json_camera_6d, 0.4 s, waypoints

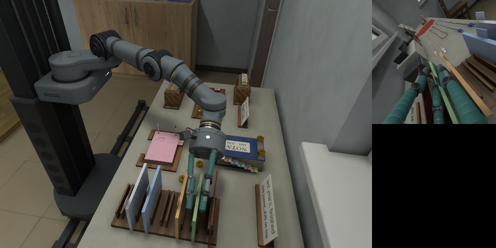R 32 205 624, -17 88 -44, -98 -13 13, 30. Base. Camera 655, 2 -78 -62
{"arm": {"position": [0.032, 0.205, 0.624], "rotation": [-0.055, -0.451, -0.891, -0.983, -0.131, 0.127], "gripper": 0.030}, "base": [0.000, 0.000, 0.000]}

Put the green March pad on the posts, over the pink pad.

{"arm": {"position": [0.029, 0.221, 0.626], "rotation": [-0.053, -0.457, -0.888, -0.984, -0.129, 0.125], "gripper": 0.030}, "base": [0.000, 0.001, 0.000]}
